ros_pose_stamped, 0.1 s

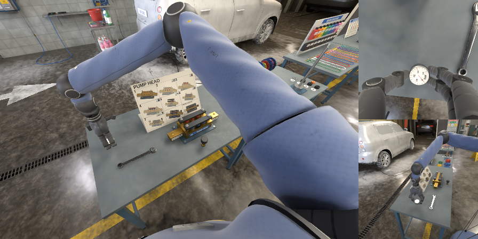R 662 237 64, 0 0 -100, -94 -34 0, 41, tips 0 -32 176, 15 31 178, -15 32 178. Base. Head -15 46. Camera 135 -22 695, 67 -18 -72, -26 -97 0
pose: {position: {x: 0.6619, y: 0.2375, z: 0.0636}, orientation: {x: -0.817, y: 0.576, z: -0.002, w: 0.002}}
gripper: {position: 0.0405}
thumb: {thumb_x: 0.0000, thumb_y: -0.0316, thumb_z: 0.1762}
index: {index_x: 0.0152, index_y: 0.0313, index_z: 0.1779}
middle: {middle_x: -0.0152, middle_y: 0.0316, middle_z: 0.1781}
base: {forward: 0.0000, left: 0.0000, turn_left: 0.000}
head: {pan: -0.261, tilt: 0.805}

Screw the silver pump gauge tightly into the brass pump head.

pose: {position: {x: 0.6611, y: 0.2248, z: 0.0750}, orientation: {x: -0.817, y: 0.576, z: -0.001, w: 0.001}}
gripper: {position: 0.0258}
thumb: {thumb_x: 0.0000, thumb_y: -0.0175, thumb_z: 0.1720}
index: {index_x: 0.0152, index_y: 0.0194, index_z: 0.1749}
middle: {middle_x: -0.0152, middle_y: 0.0196, middle_z: 0.1751}
